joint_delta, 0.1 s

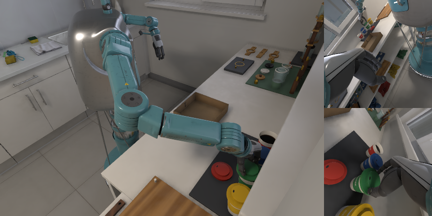R joints -23 79 17 72 107 -40 -60, 413 -658 129, 10 -24 -97, 94 35 1, 36, tips 15 12 124, 16 80 125, 6 45 63. L joints 23 76 -29 129 95 -59 -41, 327 248 164, 0 0 -100, -18 98 0, 29, tips 15 -25 124, 21 -69 125, 4 -69 125. Torso joints 328. Base. Camera 53 -985 743, 16 76 -63, 96 -27 -7

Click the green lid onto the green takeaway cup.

R538517442475542510471485t501511499i501490499m500500500 L499501500500500501499501t500500500i500500500m500500500 B500500500
